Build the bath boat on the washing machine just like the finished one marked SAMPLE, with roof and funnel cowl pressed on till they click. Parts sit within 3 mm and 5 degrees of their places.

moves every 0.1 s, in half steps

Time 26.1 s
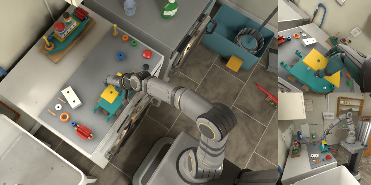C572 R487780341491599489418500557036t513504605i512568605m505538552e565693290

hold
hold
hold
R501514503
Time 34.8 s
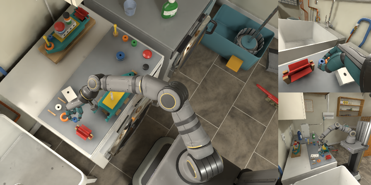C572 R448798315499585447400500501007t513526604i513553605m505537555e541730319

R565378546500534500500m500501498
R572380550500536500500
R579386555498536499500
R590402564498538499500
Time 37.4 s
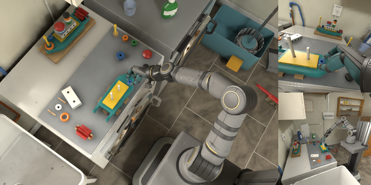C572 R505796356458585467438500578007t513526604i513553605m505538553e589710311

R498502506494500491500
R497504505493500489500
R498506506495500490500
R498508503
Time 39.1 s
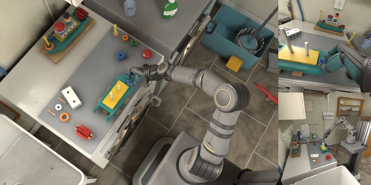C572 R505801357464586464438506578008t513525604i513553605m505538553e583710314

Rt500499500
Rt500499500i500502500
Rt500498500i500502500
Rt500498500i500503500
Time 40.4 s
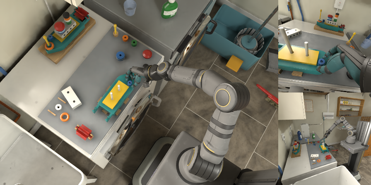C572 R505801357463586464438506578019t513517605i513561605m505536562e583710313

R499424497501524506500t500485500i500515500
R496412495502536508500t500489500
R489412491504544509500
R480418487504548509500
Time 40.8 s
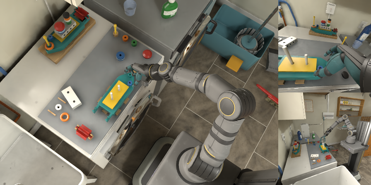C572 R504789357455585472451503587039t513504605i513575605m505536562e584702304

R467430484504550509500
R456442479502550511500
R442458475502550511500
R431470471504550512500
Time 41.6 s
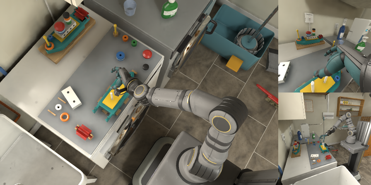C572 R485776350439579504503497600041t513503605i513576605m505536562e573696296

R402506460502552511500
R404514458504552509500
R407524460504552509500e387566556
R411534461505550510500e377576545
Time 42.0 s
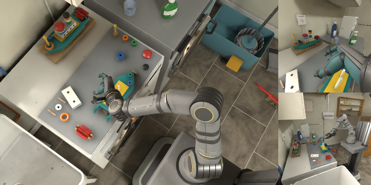C572 R470777344438575522530497595041t513503605i513576605m505536562e559703305

R416544464505550510500
R421554464505550510500
R426564467505550510500
R430572468505550510500
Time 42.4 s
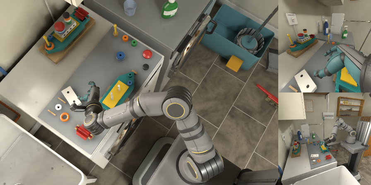C572 R457784340442571540555497584041t513503605i513576605m505536562e539716309

R434578470505550510500
R437580472505548510500
R447572476504542509500
R460558482503534507500
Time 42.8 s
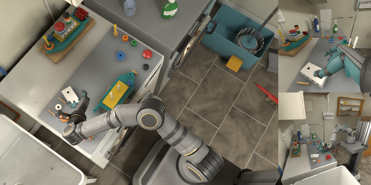C572 R447796336452568556575499567041t513503605i513576605m505536562e521733303

R475540487502522504500
R487526494502512504500
R495514497
hold
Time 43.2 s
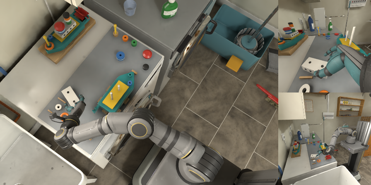C572 R444802334456566561581500559041t513503605i513576605m505536562e515742298

hold
hold
R495510511t500502500i500497500
R489522521
R488534523t500508500i500491500m500500499
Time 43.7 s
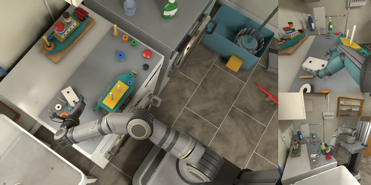C572 R443803335456566561581500559038t513504605i513574605m505536562e515743298

R489536517500502500500t500504500i500496500m500500501
R495526508t500503500i500495500
R498514503t500503500i500495500m500500501
hold
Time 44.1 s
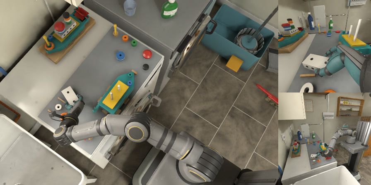C572 R442808337456566562581500558030t513509605i513568605m505536563e513748296

Rt500504500i500501500
R502500501t500502500i500498500
Rt500508499i500491499m500500498
Rt500514498i501484498m500500497
Rt501516498i502483497
Rt501518497i502483497m500500497
Rm500500497
hold
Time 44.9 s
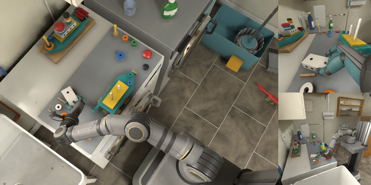C572 R442808337456566561581500558027t513512605i513565605m505536559e513748296

Rm500500497
R502496501500498500500
R503482502500494500500
R508462503500486500500m500500498
R515446507499474502500
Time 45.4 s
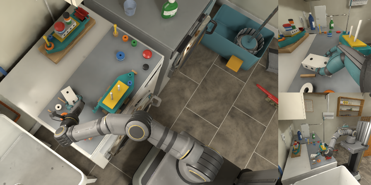C572 R442807337455566561580500559026t513512605i513565605m505537556e514746297

R523438508499462502500
R529436511499454502500i501483496m500501498e575402557
R533436511500450500500
R534438510500450500500
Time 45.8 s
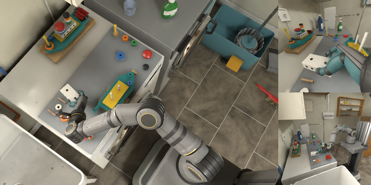C572 R445797338442565549565501576027t513512605i512565605m505537553e524731306

R532438509500448500500
R532438509500448500500
R531438510500448500500
R533442511500448500500
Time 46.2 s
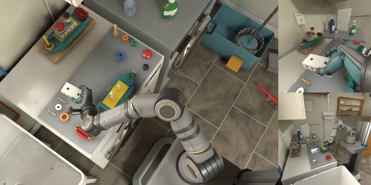C572 R449787339431565531541500591027t513512605i512565605m505538553e538717309

R533444511500450500500e594436500
R533450511500448500500
R533454511500448500500
R533458511500448500500
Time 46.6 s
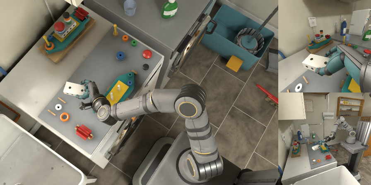C572 R454779340425565511515500599027t513512605i512565605m505538553e552708309

R536460511500450500500
R542462512499450502500
R550466515497450501500
R558474517498448499500
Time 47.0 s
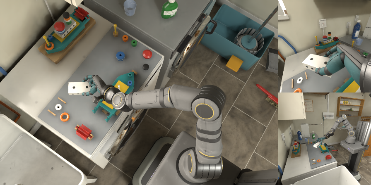C572 R460773341424565491488500599027t513512605i512565605m505538553e565702306

R562482518498448499500
R566490518500448500500
R568496519499448502500t500517497
R568498519501448503500
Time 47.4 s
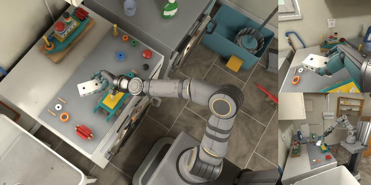C572 R470771343430565470461501592027t513512605i512565605m505538553e579705309

R567498521501448503500
R564498519499448502500
R561500520499448502500
R560500517499448502500
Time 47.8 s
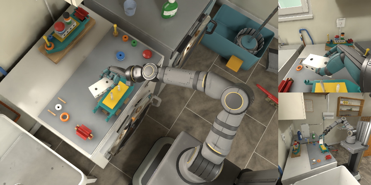C572 R480771345441565452438500578027t512512604i512564605m505538553e589712313

R559502519499450502500
R554508515499454502500
R545516512500462500500
R529518507500474500500
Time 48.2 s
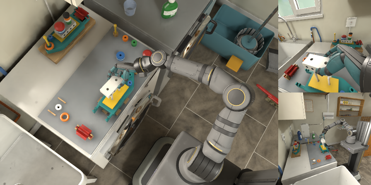C572 R490772346454564439420500560027t512512604i512564605m505538553e593719317

R514518504
R505512503
hold
hold
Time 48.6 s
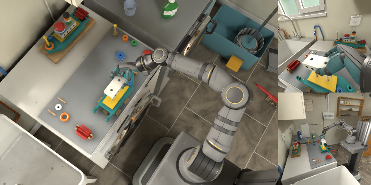C572 R492774347458564436417500555027t512512604i512564605m505538553e593722319

hold
R498500499
R497502498500498500500
R495504497
R496508500499496502500
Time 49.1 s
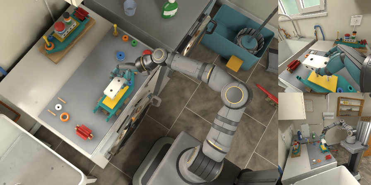C572 R491775347458564436416500554027t512512604i512564605m505538553e593722319

R497510501
R499512502
R500512500
R500510500
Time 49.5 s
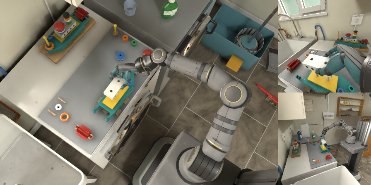C572 R491777347458564435416500554027t512512604i512564605m505538553e593723320

hold
hold
hold
hold
R500516500
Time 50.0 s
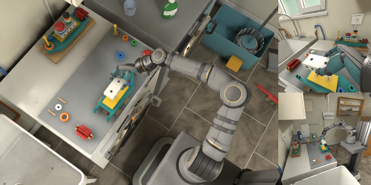C572 R491777347458564435416500554027t512512604i512564605m505538553e593724320

R500530500
R500540500
R498538499
R500544500
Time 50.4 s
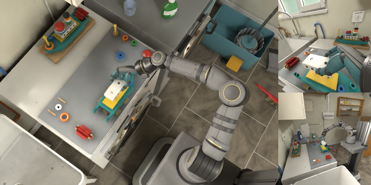C572 R491783346458564435416500554027t512512604i512564605m505538553e593726322

R500552500
R500566500
R500572500
R500564500
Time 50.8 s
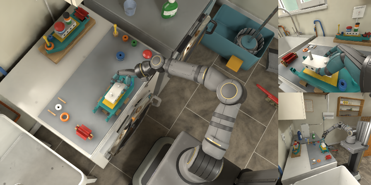C572 R491793347458563435416500554027t512512604i512564605m505538553e593732324

R500550500
hold
R500514500
hold
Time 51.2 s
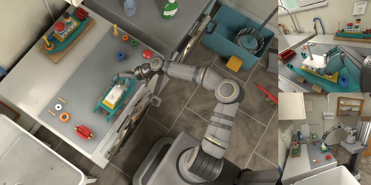C572 R491798346458564435416499554027t512512604i512565605m505538553e592735326

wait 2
Rt500509499i501491499
Rt499500500i500499500
Rt500499500i500501500
Rt500498500i500501500
Rt500498500i500502500
Rt500497500i500502500
Rt500494500i500507500m500499504
Rt500496500
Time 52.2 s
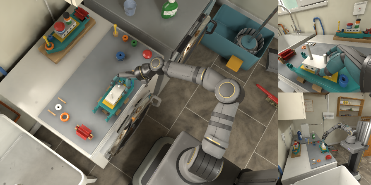C572 R491798346458564435416499554034t512507605i512569605m505537553e592736326

Rm500498506
Ri501501500m500500508
Rm500501508
Rm500502508
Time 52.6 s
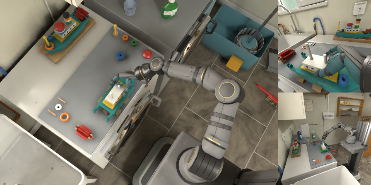C572 R491798346458564435416499554038t512504604i513574605m505536562e592735326

hold
hold
R497478501498506499500t500505500i500495500m500500498
R498456499499514497500m500500497
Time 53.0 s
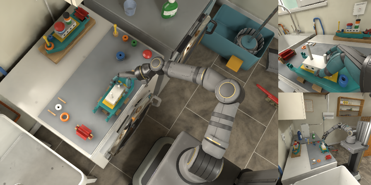C572 R491798346458564435416499554038t512504604i513573605m505537566e592735325

R496432495499528497500i500495500m500500497
R494424487500540496500t500504500i500497500m500500498
R491426477500548496500t500499500i500499500
R486434470500552496500t500504500i500494500m500500499
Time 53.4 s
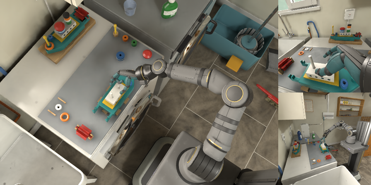C572 R490787346449565444427501568030t512510605i513568605m505537563e595724319

R480446461500552496500t501501500i500499500
R473458452500552496500t500504500i500496500
R467468444500552496500t500501500i500502500
R462478436500554496500
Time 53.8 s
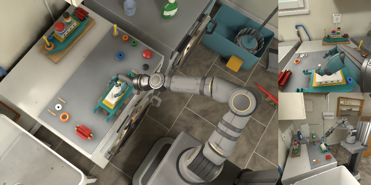C572 R486779339437566460449502586026t513512605i513564605m505537562e594712310

R458486428500554496500
R454494423502554497500
R451500420502552497500e402444457
R450504419502552497500e391454459
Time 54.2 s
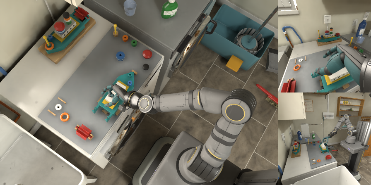C572 R479777329429568480475503597027t513512605i513567605m505537562e583701303

R451510420500554496500e384468467
R452514422502554494500e380488481
R453522425502554494500
R453528428502554494500
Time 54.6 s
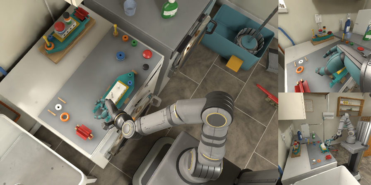C572 R471779317428569501504503600027t513512605i513567605m505537562e565698300

R458538428502554494500
R459546429502552494500
R460556432502552494500
R461560435502552494500
